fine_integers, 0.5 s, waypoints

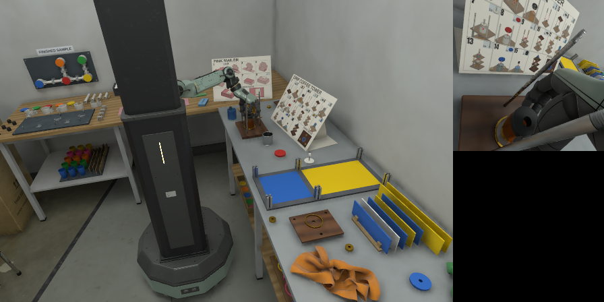R 233 -486 104, -1 1 -100, -62 -79 0, 52, tips 20 18 148, 31 89 150, 8 90 150, -13 51 67. Base. Camera -1309 -132 885, 83 -11 -54, -17 -98 -7
23282,-48570,10426,-29605,10252,253,5219,1960,1843,14844,3145,8903,14983,767,9041,14987,-1341,5132,6692,0,0,0

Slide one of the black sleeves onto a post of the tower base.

23280,-48558,10389,-29587,10252,246,6432,1964,1415,14847,3049,9824,14986,770,9707,14992,-1337,4769,7666,-8,0,-1
